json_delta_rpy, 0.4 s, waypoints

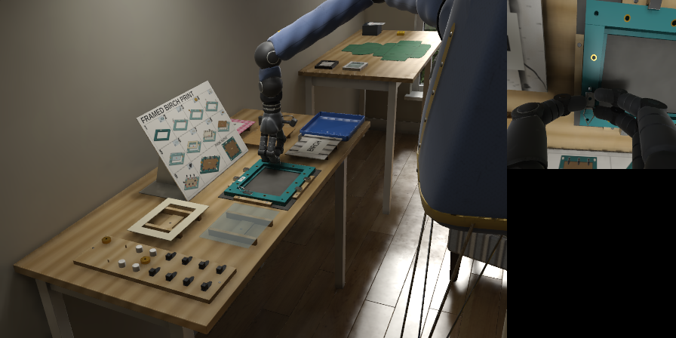R 622 -546 35, 0 0 -100, 19 98 0, 10, tips 0 -18 159, 15 13 160, -15 15 160. Base. Camera 228 1042 773, 26 -87 -43, -96 -26 -6

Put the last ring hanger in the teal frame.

{"arm": {"position": {"x": -4.0, "y": 0.4, "z": -0.6}, "grip": 0.00, "thumb": {"thumb_x": 0.0, "thumb_y": 4.0, "thumb_z": -3.0}, "index": {"index_x": 0.0, "index_y": -1.6, "index_z": -0.5}, "middle": {"middle_x": 0.0, "middle_y": -2.2, "middle_z": -1.2}}}
